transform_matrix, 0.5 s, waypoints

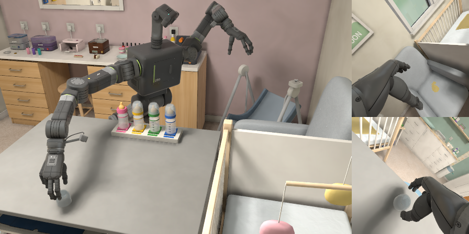R 492 -779 67, 0 0 -100, 75 -66 0, 68, tips 16 6 124, 24 88 125, 6 88 125, -10 41 66, -21 39 59. L 400 287 346, 17 4 -98, -96 -20 -17, 96, tips 15 12 123, 21 -106 124, 4 -106 125, -13 -107 122, -28 -104 102. Base. Camera 1468 -1010 848, -69 55 -47, 63 77 -2
right matrix: 0.663 0.749 -0.001 0.492 0.749 -0.663 0.002 -0.779 0.001 -0.003 -1.000 0.067; gripper: 0.068; thumb: 0.016 0.006 0.124; index: 0.024 0.088 0.125; middle: 0.006 0.088 0.125; ring: -0.010 0.041 0.066; little: -0.021 0.039 0.059
left matrix: 0.207 -0.963 0.171 0.400 -0.978 -0.203 0.037 0.287 -0.001 -0.175 -0.985 0.346; gripper: 0.096; thumb: 0.015 0.012 0.123; index: 0.021 -0.106 0.124; middle: 0.004 -0.106 0.125; ring: -0.013 -0.107 0.122; little: -0.028 -0.104 0.102
base: 0.000 0.000 0.000

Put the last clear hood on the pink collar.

right matrix: 0.663 0.749 -0.002 0.491 0.749 -0.663 0.003 -0.779 0.001 -0.003 -1.000 0.023; gripper: 0.050; thumb: 0.015 0.015 0.124; index: 0.024 0.079 0.125; middle: 0.006 0.079 0.125; ring: -0.010 0.041 0.065
left matrix: 0.206 -0.964 0.169 0.400 -0.978 -0.204 0.029 0.287 0.007 -0.172 -0.985 0.346
base: 0.001 0.000 0.000
